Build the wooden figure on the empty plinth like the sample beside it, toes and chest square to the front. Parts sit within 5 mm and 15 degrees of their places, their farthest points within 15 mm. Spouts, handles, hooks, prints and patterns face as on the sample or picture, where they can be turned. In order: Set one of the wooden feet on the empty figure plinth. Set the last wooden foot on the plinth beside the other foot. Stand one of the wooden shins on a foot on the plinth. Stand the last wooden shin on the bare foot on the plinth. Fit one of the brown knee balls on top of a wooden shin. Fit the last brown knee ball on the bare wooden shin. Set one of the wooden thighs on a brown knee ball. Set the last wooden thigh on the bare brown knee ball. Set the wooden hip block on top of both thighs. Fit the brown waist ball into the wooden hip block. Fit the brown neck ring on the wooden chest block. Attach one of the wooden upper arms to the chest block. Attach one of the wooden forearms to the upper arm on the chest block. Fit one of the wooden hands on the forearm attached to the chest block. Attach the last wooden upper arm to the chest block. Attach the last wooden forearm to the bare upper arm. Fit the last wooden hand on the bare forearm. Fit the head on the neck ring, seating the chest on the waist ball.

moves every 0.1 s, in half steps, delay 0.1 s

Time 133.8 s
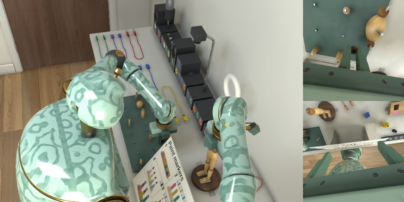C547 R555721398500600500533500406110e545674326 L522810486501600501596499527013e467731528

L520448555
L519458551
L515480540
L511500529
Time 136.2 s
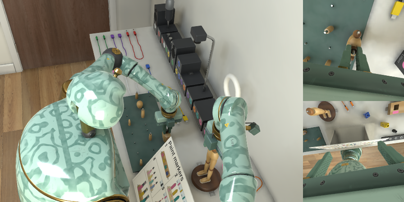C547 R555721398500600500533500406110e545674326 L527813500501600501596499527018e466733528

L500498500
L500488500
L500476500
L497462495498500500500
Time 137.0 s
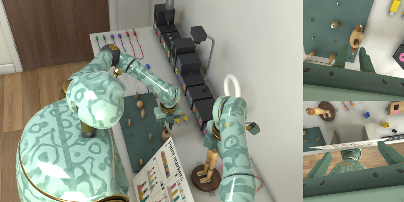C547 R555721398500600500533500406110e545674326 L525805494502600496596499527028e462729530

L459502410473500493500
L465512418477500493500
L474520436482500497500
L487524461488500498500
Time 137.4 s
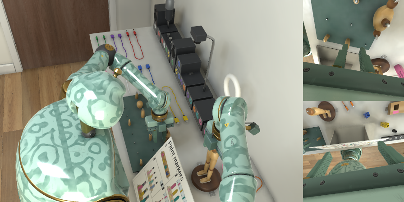C547 R555720398500600500533500406110e545674326 L517806477507598479596499527028e459732531

L496524481
L499514494
hold
hold
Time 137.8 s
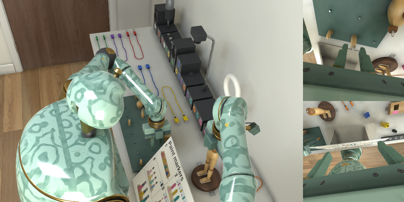C547 R555721398500600500533500406110e545674326 L516810473508597475596499527028e459735530

L500510498
L501522496
L502542490
L505556487
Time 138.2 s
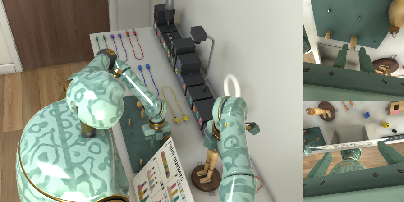C547 R555721398500600500533500406110e545674326 L517814473508597475596499527028e461737529

L503554484
L503544486
L502532490
L501522494
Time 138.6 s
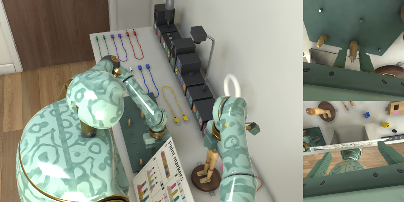C547 R555721398500600500533500406110e545674326 L517825470507597475596499527028e464743526

L500510498
hold
hold
L498498500500500500472
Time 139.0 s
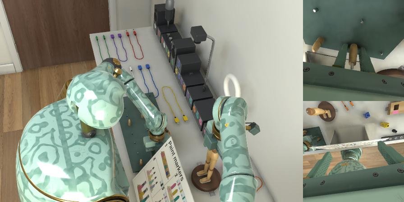C547 R555721398500600500533500406110e545674326 L518827469508597476596499527028e464744526

hold
L500500500
hold
L500498500
L500488500
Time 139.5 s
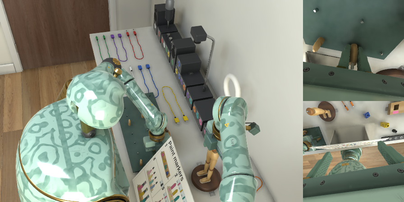C547 R555721398500600500533500406110e545674326 L518827469508597476596499527017e464744526

L500476500
L505460505506500501500
L510450512512500502500
L520452522521500506500
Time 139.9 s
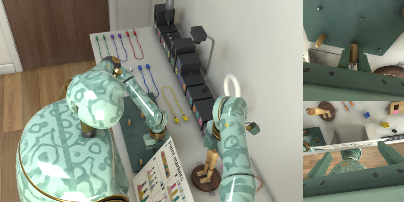C547 R555720398500600500533500406110e545674326 L518821470507597478596499527017e465740527

L527458530529500510500e551464492
L534458535533500510500
L535456538535500509500
L535458538535500509500
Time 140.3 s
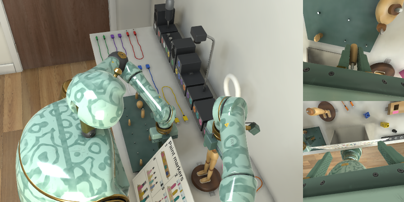C547 R555721398500600500533500406110e545674326 L525811477501600499596499527017e476732524

L532462535533500510500
L522476531525500507500
L513494527518502503500
L504510521510502502500
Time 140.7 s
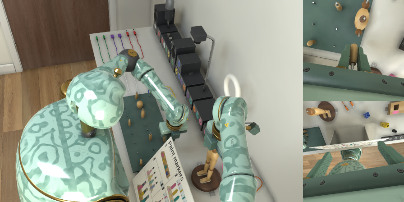C547 R555721398500600500533500406110e545674326 L531805484496598519596499527017e484728520

L499518514
hold
L498504502
L498500500
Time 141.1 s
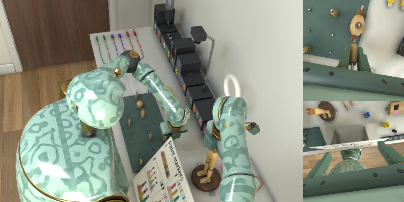C547 R555721398500600500533500406110e545674326 L531807487495597522596499526017e484729520

hold
L500500500
L497508504
L497516506
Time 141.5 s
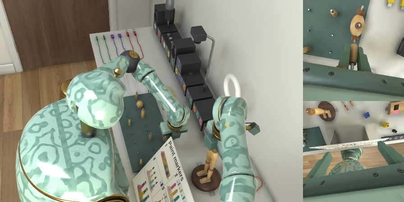C547 R555721398500600500533500406110e545674326 L531808487495597522596499526017e484729520

L496518507
L496516507
L498516510
L498518512
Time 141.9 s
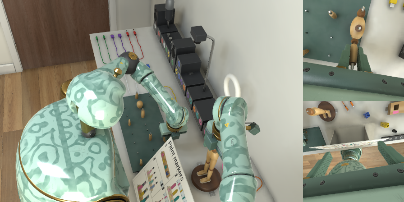C547 R555721398500600500533500406110e545674326 L530812489495597522597499526017e483732521

L496518511
L496518511
L496514507
L496512507
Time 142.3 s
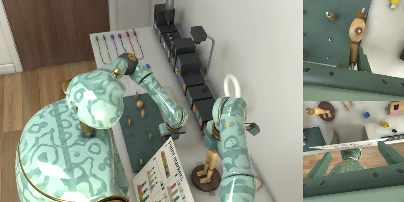C547 R555720397500600500533500406110e545674326 L530814490495597522597499526017e482733521

hold
hold
L497506504
L498500502500500500510
L498498500500500500509
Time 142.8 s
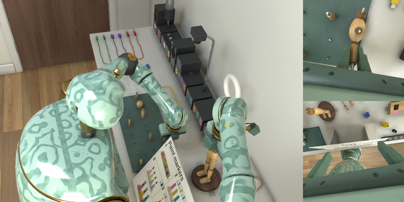C547 R555721398500600500533500406110e545674326 L530814490495597522597499526017e482733521

hold
hold
hold
hold
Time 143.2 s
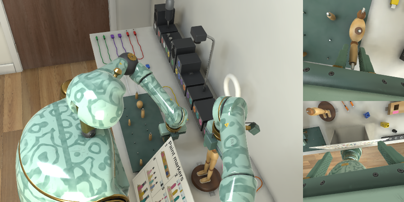C547 R555720398500600500533500406110e545674326 L530814490495597522597499526026e482733521

L500496500
L500488498
L501478496
L502458490
L503442486
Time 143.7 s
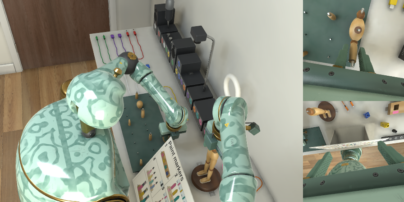C547 R555721398500600500533500406110e545674326 L530810489495597522597499526026e482730521

L502438488
L498444491498500500500
L489464502492500498500
L477486514486500497500
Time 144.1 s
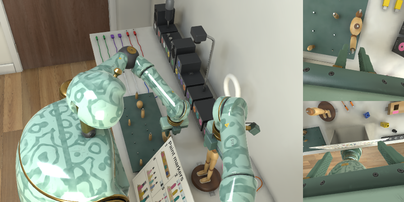C547 R555721398500600500533500406110e545674326 L530798487496598521597498526026e481724523

L462508527478498496500
L452522535473498493500
L445530542469500492500
L444532544467500491500
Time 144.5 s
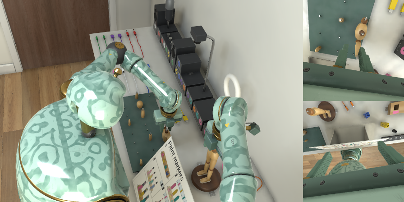C547 R555721398500600500533500406110e545674326 L522800493500600504596499527026e461727531

L447530543467500491500
L449530541471500492500
L460534529477500493500
L474536517483500495500
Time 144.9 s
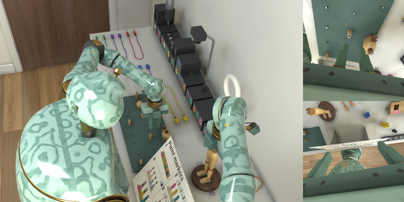C547 R555720398500600500533500406110e545674326 L511807502506598481596499527026e442728534

L487532504
L496524497
L499512496500500500500
hold
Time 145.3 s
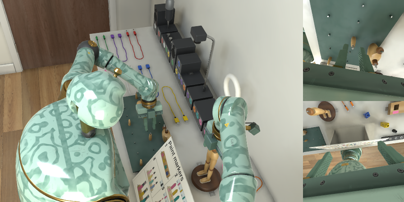C547 R555721398500600500533500406110e545674326 L508814503507597476596499527026e441729533

hold
hold
L500508498
L501518494
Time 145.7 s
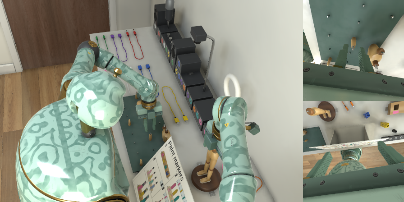C547 R555720398500600500533500406110e545674326 L508814503508597476596499527026e442729533

L502532490
L502544488
L502544488
L500536490
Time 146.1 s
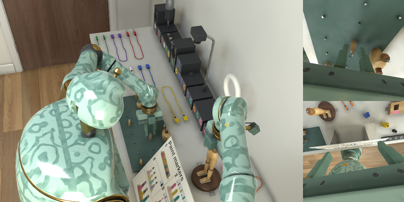C547 R555721398500600500533500406110e545674326 L509823501507597476596499527026e445733532

L500526492
L501518494
L500510498
hold
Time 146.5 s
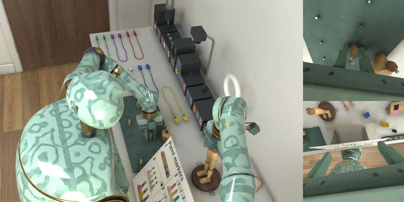C547 R555721398500600500533500406110e545674326 L509827500507597476596499527026e447736532

hold
L500498498500500500474
hold
hold
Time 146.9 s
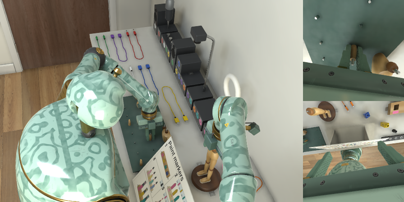C547 R555721398500600500533500406110e545674326 L509827499507597476596499527014e447736532

hold
L498498500
L498488500
L500476500
L507456495504500501500e499478506
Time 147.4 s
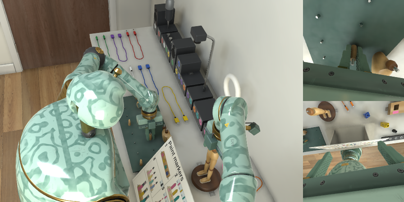C547 R555721398500600500533500406110e545674326 L509825500508597476596499527014e446735532

L515438487508500502500e511476504
L527426475517502505500e532476502
L540422465523502507500
L547422460527500507500
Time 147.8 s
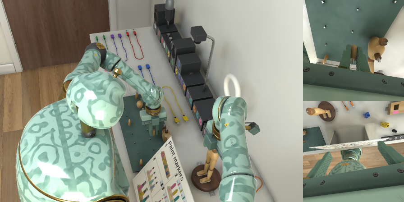C547 R555720398500600500533500406110e545674326 L515810495505599487596499526014e452729533

L547420458527500509500
L547420458527500509500
L545420458527502507500
L542426461525502507500
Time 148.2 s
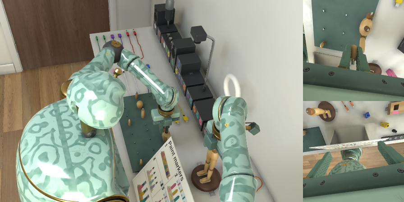C547 R555721398500600500533500406110e545674327 L525793485499600507597499526014e472722528

L540432465523500507500
L532450472519500506500
L522474480514500503500
L513508488508500502500
